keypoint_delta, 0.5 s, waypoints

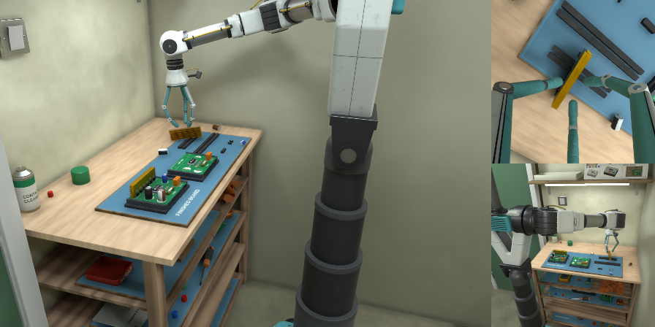R -217 489 1395, 10 99 -2, -14 0 -99, 37, tips 0 -25 199, 22 13 199, -22 12 199. Base. Camera 567, 1 42 91, 100 -3 0

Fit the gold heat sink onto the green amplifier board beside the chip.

R507531501492501492492499501t500500500i500500500m500500500 B500500500
